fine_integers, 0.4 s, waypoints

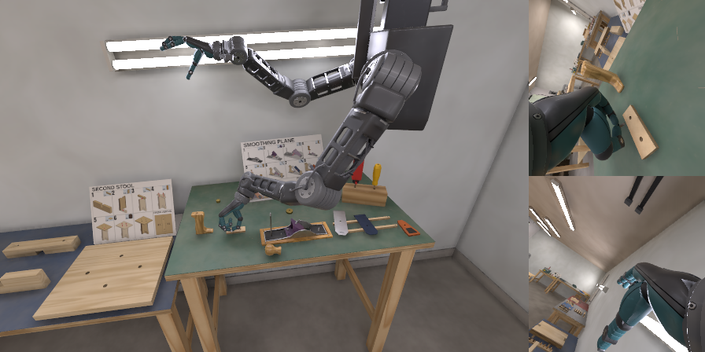R 720 127 648, 75 34 -57, 52 24 82, 96, tips 15 -12 123, 21 106 124, 4 106 125, -13 107 122. L 530 260 20, -19 40 -90, -92 -40 1, 0, tips 17 -36 106, 19 -54 108, 7 -44 68, -10 -41 61. Base. Camera 138 926 680, 29 -83 -47, -95 -30 -5
72021,12660,64810,12992,20328,10630,9600,1501,-1206,12306,2110,10568,12423,396,10636,12531,-1253,10675,12161,52966,26006,2019,-23793,15608,5688,0,1737,-3578,10595,1886,-5356,10785,655,-4368,6836,-1007,-4067,6107,0,0,0

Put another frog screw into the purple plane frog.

72019,12663,64817,12989,20334,10634,9600,1492,-1200,12307,2112,10562,12425,393,10631,12533,-1256,10666,12164,53878,24990,2389,-22373,14450,8064,0,1741,-3784,10503,1933,-5176,10673,646,-4365,6862,-1007,-4041,6152,16,-4,3
